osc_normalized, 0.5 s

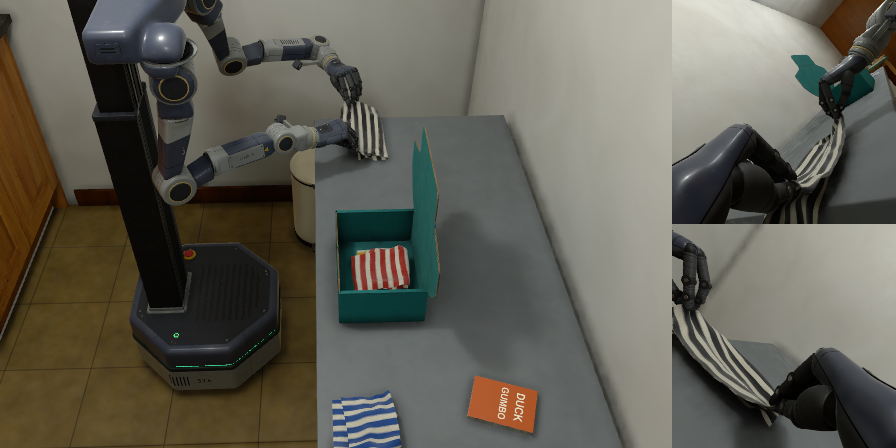R 490 18 854, 52 25 -82, 74 34 58, 0, tips 12 48 124, 23 49 125, 3 52 127, -12 49 120, -27 49 110. L 504 242 855, 32 -63 -71, -32 63 -71, 0, tips 13 -39 125, 21 -51 126, 4 -49 125, -13 -47 122, -28 -49 109. Base. Camera 399 -1558 2044, 3 72 -69, 100 -4 0

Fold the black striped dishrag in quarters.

[0.094, 0.001, 0.005, -0.014, 0.002, 0.000, 1.00, 0.000, 0.000, 0.000, 0.000, 0.000, 0.000, 0.000, 0.000, 0.000, 0.000, 0.000, 0.000, 0.000, 0.000, 0.000, 0.087, 0.002, 0.000, -0.002, 0.002, 0.013, 1.00, 0.000, 0.000, 0.000, 0.000, 0.000, 0.000, 0.000, 0.000, 0.000, 0.000, 0.000, 0.000, 0.000, 0.000, 0.000, 0.000, 0.000, 0.000]
